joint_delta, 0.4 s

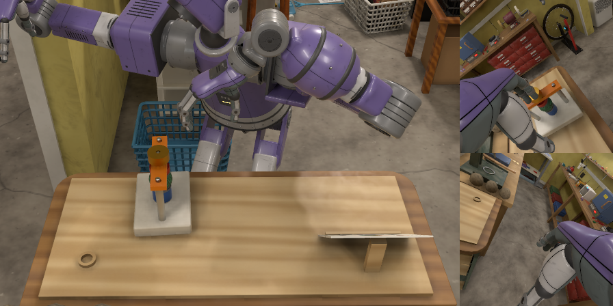R joints 23 88 75 116 101 -115 26, 317 -401 1153, 0 0 -100, 100 0 0, 96, tips 15 -12 123, 21 106 124, 4 106 125, -13 107 122. L joints 139 52 -59 119 115 -84 10, 386 94 1121, 1 -1 -100, -40 92 -1, 74, tips 15 -2 124, 21 -91 125, 4 -91 125, -12 -91 122. Torso joints 319. Base. Camera 1241 433 1827, -71 -25 -66, -33 94 0

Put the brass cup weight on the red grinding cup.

R500500500500499500500500 L496532516514523487489501t500500500i500499500m500500500r500500500 B500500500
